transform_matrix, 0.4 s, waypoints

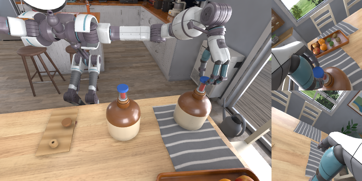R 670 -152 415, 0 0 -100, 100 0 0, 119, tips 21 -14 152, 30 130 154, 6 130 155. L 587 868 291, 0 -1 -100, -97 -25 0, 38, tips 22 -27 153, 30 -86 154, 6 -85 153. Base. Camera 1079 571 604, -77 -2 -64, -5 100 4
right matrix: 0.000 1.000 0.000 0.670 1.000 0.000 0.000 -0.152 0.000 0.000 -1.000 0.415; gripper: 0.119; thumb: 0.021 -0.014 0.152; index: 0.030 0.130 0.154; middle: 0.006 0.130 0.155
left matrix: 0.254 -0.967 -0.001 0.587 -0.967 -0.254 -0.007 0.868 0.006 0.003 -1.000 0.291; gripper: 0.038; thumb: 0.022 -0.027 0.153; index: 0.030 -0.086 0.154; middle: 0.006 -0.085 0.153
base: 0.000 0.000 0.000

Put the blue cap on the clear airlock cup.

right matrix: 0.000 1.000 0.000 0.670 1.000 0.000 0.000 -0.152 0.000 0.000 -1.000 0.414
left matrix: 0.253 -0.967 0.000 0.588 -0.967 -0.253 -0.008 0.868 0.007 0.002 -1.000 0.282; gripper: 0.024; thumb: 0.021 -0.034 0.152; index: 0.030 -0.082 0.154; middle: 0.006 -0.083 0.153
